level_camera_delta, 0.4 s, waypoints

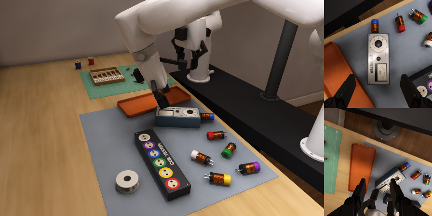R 95 292 783, 0 100 0, 71 0 -71, 52. L 18 376 673, 41 91 -2, -4 0 -100, 89. Camera 475, 1 53 85, 100 -2 0

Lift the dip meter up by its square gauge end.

R500500500 L500569499500500500500
